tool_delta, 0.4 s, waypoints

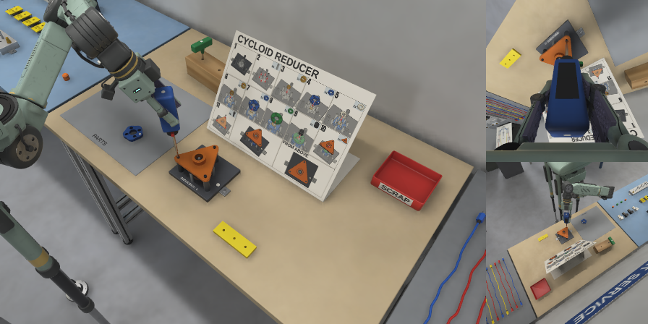R -180 605 654, 43 90 10, -21 -1 98, 41. Base. Camera 831, -1 77 64, 100 2 0

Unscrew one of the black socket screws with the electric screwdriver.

R497499493508500517490 B500500500
